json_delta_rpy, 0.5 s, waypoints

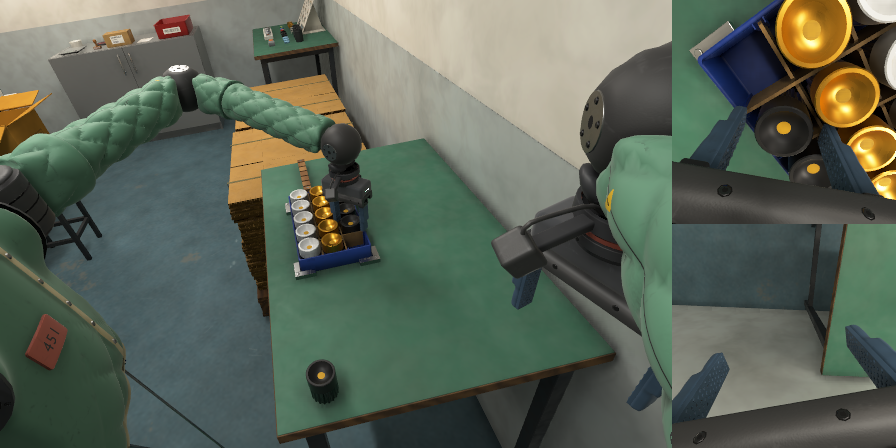R 654 -380 319, 0 0 -100, 0 100 0, 110. L 702 204 62, 0 0 -100, -49 87 0, 68. Base. Camera 396 -490 638, 29 74 -61, 89 -44 -12

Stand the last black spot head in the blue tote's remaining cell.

{"right": {"position": {"x": -0.3, "y": -0.4, "z": 0.1}, "rotation": {"roll": -0.4, "pitch": -0.1, "yaw": 0.0}}, "left": {"position": {"x": -31.1, "y": -40.4, "z": 60.0}, "rotation": {"roll": 0.1, "pitch": -0.2, "yaw": -0.5}}, "base": {"forward": 0.1, "left": 0.0, "turn_left": 0.0}}
